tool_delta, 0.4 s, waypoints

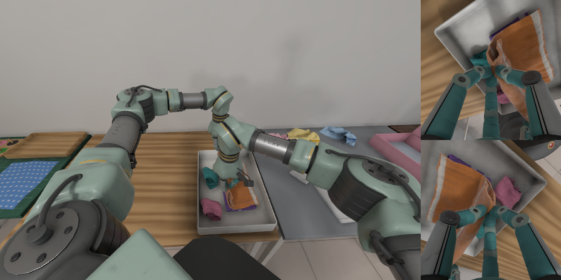R 56 489 336, 0 100 0, -99 0 -10, 2, tips 0 -16 147, 6 2 148, -3 0 148. L 37 485 537, 0 100 -1, 100 0 9, 1, tips 0 16 147, 7 -1 148, -3 -1 148. Base. Head 37 39. Camera 1440, 0 63 77, 100 0 0

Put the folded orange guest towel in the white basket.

R500508521500500500516t500519490i475488482m525487480 L500492525500500500516t500481490i475512482m526514480 B500500500 E500500
